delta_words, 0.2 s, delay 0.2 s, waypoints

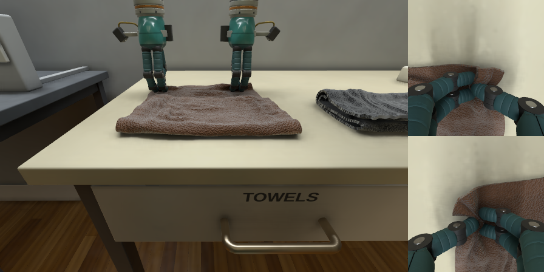R 84 114 455, 1 100 -1, 1 -1 -100, 0, tips 0 -5 137, 12 11 142, -12 11 142. L -109 113 443, 2 100 0, 1 0 100, 0, tips 0 3 136, 12 -9 142, -12 -8 141. Base. Head 0 30. Camera 929, 0 50 87, 100 0 0

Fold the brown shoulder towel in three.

R down 3 tipaway 0t500501502i500496500m500495500 L down 4 tipaway 0t500502504i500503501m500503501 B500500500 E500500
